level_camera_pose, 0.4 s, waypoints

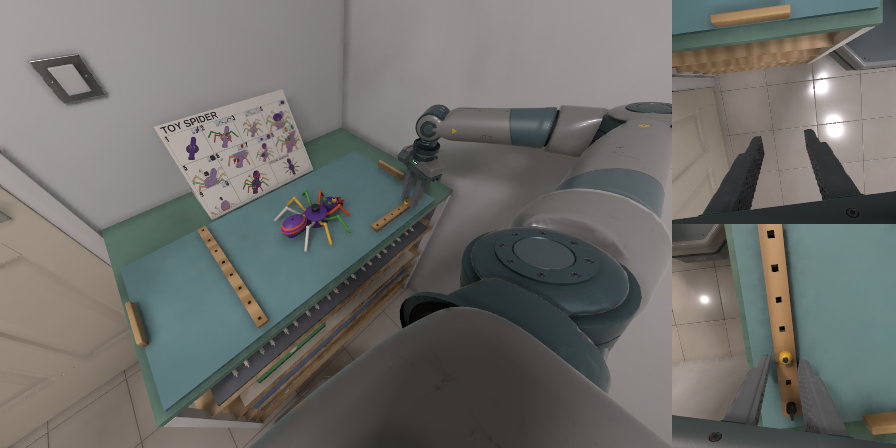R 245 541 577, 0 100 0, -44 0 90, 33. L -570 460 48, 1 100 0, 67 0 -74, 50. Base. Head -39 49. Camera 1388, 0 76 65, 100 0 0
R561635394500600500456500590033 L358615262501600500567500426050 B500500500 E500500

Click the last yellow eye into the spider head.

R561637394500600500456500590033 E501500
